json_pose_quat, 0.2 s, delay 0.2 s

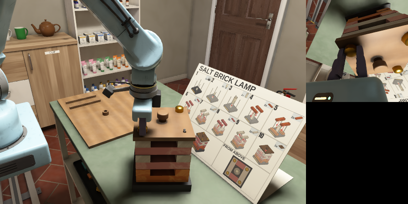R 397 -296 207, -1 1 -100, 57 82 0, 25. Base. Camera 118 -741 544, 51 73 -46, 83 -56 2
{"arm": {"position": [0.397, -0.296, 0.207], "rotation": [0.004, -0.300, -0.954, -0.003], "gripper": 0.025}, "base": [0.000, 0.000, 0.000]}

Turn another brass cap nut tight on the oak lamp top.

{"arm": {"position": [0.402, -0.307, 0.208], "rotation": [0.004, -0.692, -0.722, 0.001], "gripper": 0.000}}
